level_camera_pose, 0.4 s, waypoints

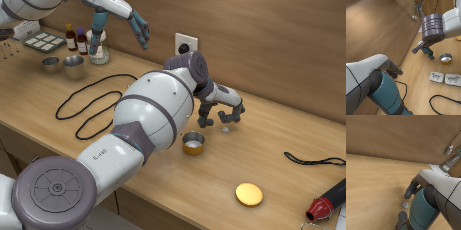R 137 670 738, 0 100 0, 97 0 24, 21, tips 24 29 133, 25 87 135, 8 55 93. L -153 468 843, 0 100 0, -97 0 -24, 119, tips 22 14 152, 30 -130 154, 6 -130 154. Camera 691, 0 65 76, 100 0 0
R534667434500600500597500524021t500500500i500500500m500500500 L462617461500600500403500476119t500500500i500500500m500500500

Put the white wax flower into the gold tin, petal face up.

R536669434500600500597500524017t500502500i500495499
